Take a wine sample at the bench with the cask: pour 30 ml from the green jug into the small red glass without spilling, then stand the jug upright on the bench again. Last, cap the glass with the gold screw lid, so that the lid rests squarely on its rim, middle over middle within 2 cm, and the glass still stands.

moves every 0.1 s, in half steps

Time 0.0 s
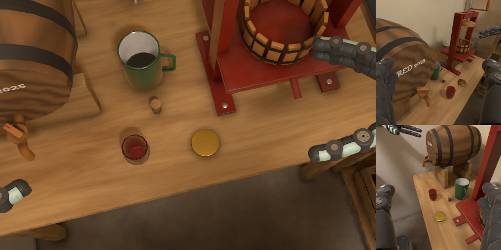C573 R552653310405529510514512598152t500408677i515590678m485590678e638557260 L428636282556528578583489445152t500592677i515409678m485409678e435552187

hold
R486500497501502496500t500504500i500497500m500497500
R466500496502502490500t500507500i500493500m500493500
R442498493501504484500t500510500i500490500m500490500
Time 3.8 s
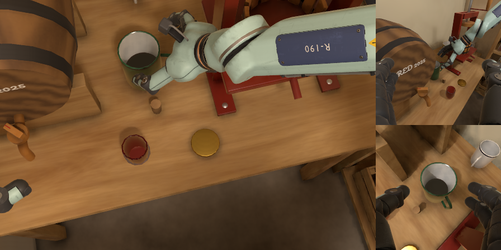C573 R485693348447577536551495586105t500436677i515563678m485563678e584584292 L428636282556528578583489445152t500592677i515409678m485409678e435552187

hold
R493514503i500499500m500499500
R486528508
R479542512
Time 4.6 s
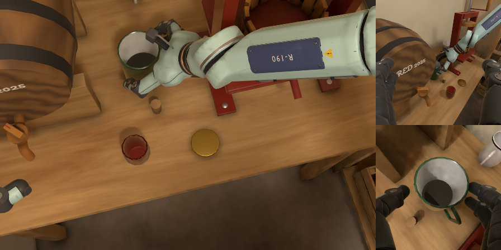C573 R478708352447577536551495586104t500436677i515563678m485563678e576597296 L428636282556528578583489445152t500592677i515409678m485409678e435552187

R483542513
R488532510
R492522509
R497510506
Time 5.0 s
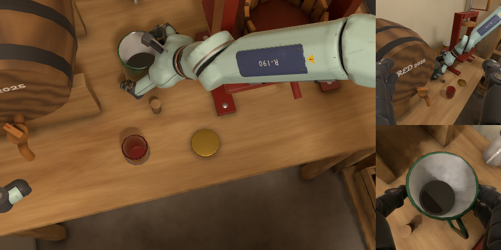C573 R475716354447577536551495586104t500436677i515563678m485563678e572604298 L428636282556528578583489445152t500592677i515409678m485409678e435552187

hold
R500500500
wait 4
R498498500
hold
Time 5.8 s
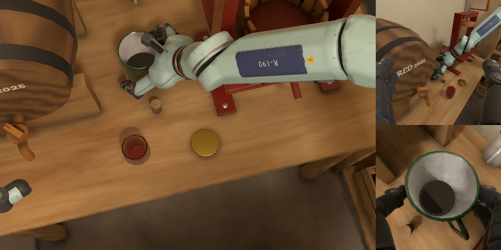C573 R475716354447577536551495586104t500436677i515563678m485563678e572605298 L428636282556528578583489445152t500592677i515409678m485409678e435552187

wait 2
Rt500503500i500497500m500497500
Rt500507500i500493500m500493500
Rt500510500i500490500m500490500
Rt500510500i500489500m500489500
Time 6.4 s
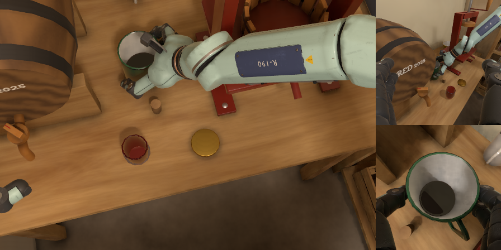C573 R475716354447577536551495586093t500441677i515557678m485557678e572605298 L428636282556528578583489445152t500592677i515409678m485409678e435552187

Rt500507500i500488500m500488500
Rt500505500i500501500m500488500
Rt500499500i500497500m500497500
Rt500511499i500489499m500490499
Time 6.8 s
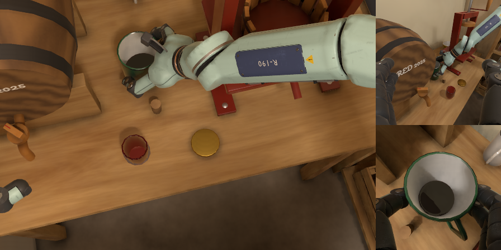C573 R475716354447577536551495586084t500445677i515552678m485550678e572605298 L428636282556528578583489445152t500592677i515409678m485409678e435552187

Rt500523497i500479497m500482497
Rt500527496i500479497m500479497
R500500500t500531495i500475496m500475496
Ri500475496
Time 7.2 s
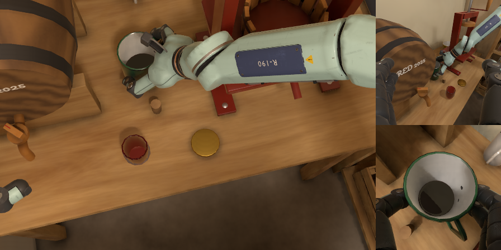C573 R475716354447577536551495586081t500446676i515550678m485549678e572605298 L428636282556528578583489445152t500592677i515409678m485409678e435552187

Rm500475496
hold
hold
R500490500
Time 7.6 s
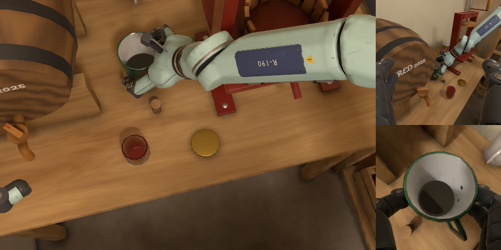C573 R475716354447577536551495586080t500446676i515550678m485549678e572605298 L428636282556528578583489445152t500592677i515409678m485409678e435552187

R502478498503500496500e505486497
R505468495505500493500e502472490
R510462490508500491500e495458483
R513454484509500485500e488448475
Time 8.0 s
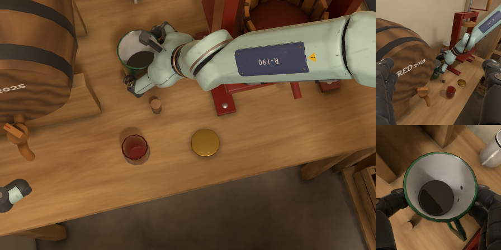C573 R476711353450578538550490586080t500446676i515550678m485549678e572599296 L428636282556528578583489445152t500592677i515409678m485409678e435552187

R518456479512500480500e483444470
R521458473515500476500
R524462468515500472500
R525468462516500470500
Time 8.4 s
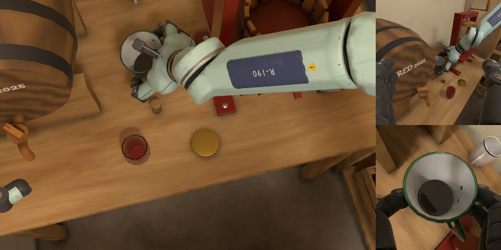C573 R480703349461580545548476584080t500446676i515550678m485549678e568588289 L428636282556528578583489445152t500592677i515409678m485409678e435552187

R524474458516500470500
R523482453516500470500
R522488449516500468500
R520496445518502469500
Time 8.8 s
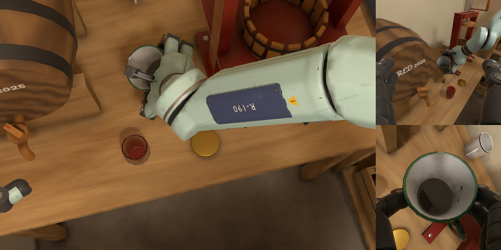C573 R486699339480581555539455580080t500446676i515549678m485549678e560580280 L428636282556528578583489445152t500592677i515409678m485409678e435552187

R519504440518502469500
R516512438516500468500
R514516437516500468500
R509522441516502470500
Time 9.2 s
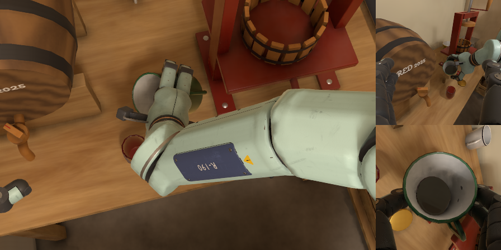C573 R490700328495577564529440575080t500446676i515549678m485548678e546578269 L428636282556528578583489445152t500592677i515409678m485409678e435552187

R506522444515502472500
R502520454515502472500e435532455
R499516461515502474500
R495510473512502478500
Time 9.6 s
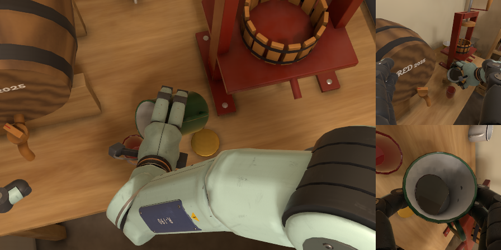C573 R491705316511568573516427566080t500446676i515549678m485548678e533584260 L428636282556528578583489445152t500592677i515409678m485409678e435552187

R493504480510500481500
R494500489509500483500
R493498493508500487500
R495496495506500491500
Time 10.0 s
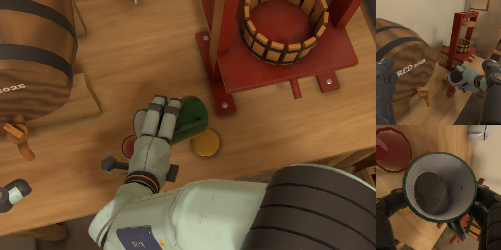C573 R490706314519561577507421561080t500446676i515549678m485548678e526589254 L428636282556528578583489445152t500592677i515409678m485409678e435552187

R496496497503500492500
R498496498503500494500
hold
hold
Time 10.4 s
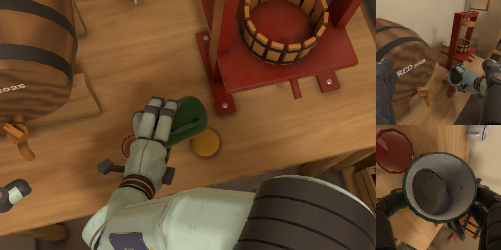C573 R489706313521559578504420560080t500446676i515549678m485548678e524590252 L428636282556528578583489445152t500592677i515409678m485409678e435552187

hold
hold
R500498500
hold
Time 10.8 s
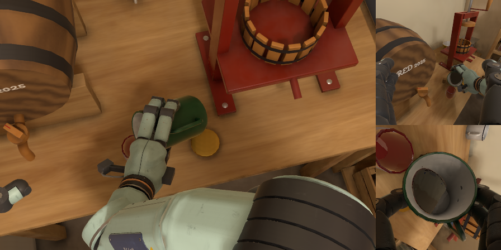C573 R489706313521559578504420560080t500446676i515549678m485548678e524590252 L428636282556528578583489445152t500592677i515409678m485409678e435552187

hold
hold
hold
hold
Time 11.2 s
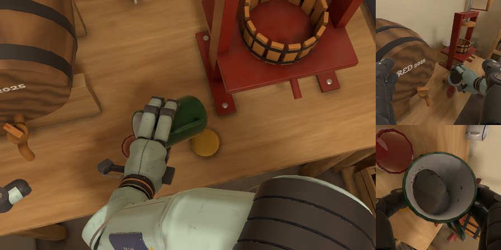C573 R489706313521559578504420560080t500446676i515549678m485548678e524591252 L428636282556528578583489445152t500592677i515409678m485409678e435552187

hold
hold
hold
R496498497503500494500
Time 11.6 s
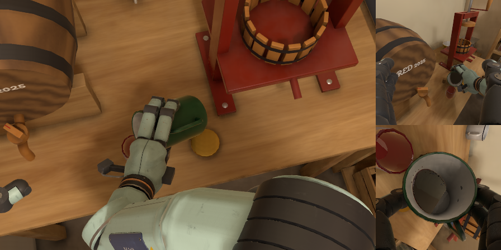C573 R489706313521559578504420560080t500446676i515549678m485548678e524591252 L428636282556528578583489445152t500592677i515409678m485409678e435552187

R491498494506500491500
R489498494506500487500
R489496496509500485500
R491496494509500485500
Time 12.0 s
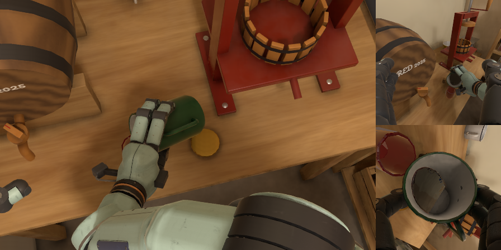C573 R487705313526554580497417556080t500446676i515549678m485548678e520595249 L428636282556528578583489445152t500592677i515409678m485409678e435552187

R491496494508500487500
R494496497506500489500
R498498498506500491500
hold
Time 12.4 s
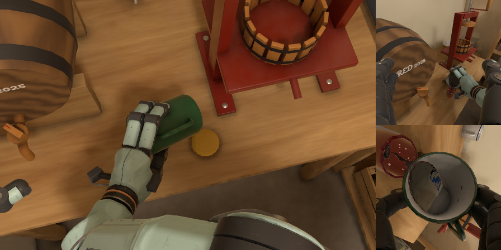C573 R486705312530548583491415552080t500446676i515549678m485548678e516599246 L428636282556528578583489445152t500592677i515409678m485409678e435552187

hold
hold
hold
hold
